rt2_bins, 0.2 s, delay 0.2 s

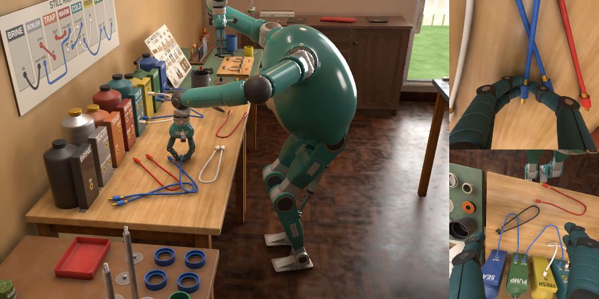R 327 -176 300, 0 0 -100, 0 100 0, 126, tips 0 -75 146, 12 74 147, -12 74 147. L 530 328 17, 5 -5 -100, 100 0 5, 8, tips 0 16 145, 12 -7 146, -12 -12 146. Base. Camera 525 1862 821, -9 -89 -45, -99 11 -2

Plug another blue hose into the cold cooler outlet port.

0 128 128 128 128 128 128 0 128 128 128 128 128 128 128 128 128 128 128 131 128 128 128 255 128 126 127 128 130 127 128 130 127 128 128 128
